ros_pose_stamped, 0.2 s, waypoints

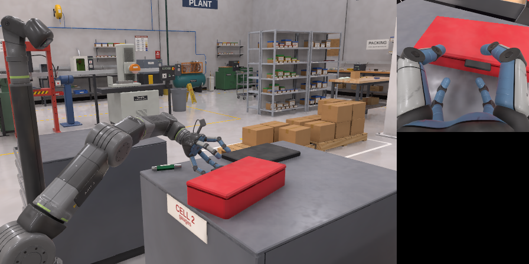R 399 524 81, 84 -28 -46, -53 -57 -63, 92, tips 0 -54 147, 54 0 146, 0 54 146, -54 0 146. Camera 566 -575 448, -20 95 -23, 98 21 -2
pose: {position: {x: 0.3995, y: 0.5243, z: 0.0807}, orientation: {x: -0.727, y: 0.449, z: -0.506, w: 0.120}}
gripper: {position: 0.0918}
thumb: {thumb_x: 0.0000, thumb_y: -0.0537, thumb_z: 0.1466}
index: {index_x: 0.0540, index_y: 0.0000, index_z: 0.1464}
middle: {middle_x: 0.0000, middle_y: 0.0540, middle_z: 0.1464}
ring: {ring_x: -0.0540, ring_y: 0.0000, ring_z: 0.1464}

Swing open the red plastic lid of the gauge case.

pose: {position: {x: 0.4207, y: 0.5164, z: 0.0837}, orientation: {x: -0.727, y: 0.448, z: -0.506, w: 0.121}}
gripper: {position: 0.0920}
thumb: {thumb_x: 0.0000, thumb_y: -0.0544, thumb_z: 0.1467}
index: {index_x: 0.0546, index_y: 0.0000, index_z: 0.1466}
middle: {middle_x: 0.0000, middle_y: 0.0545, middle_z: 0.1466}
ring: {ring_x: -0.0546, ring_y: 0.0000, ring_z: 0.1466}
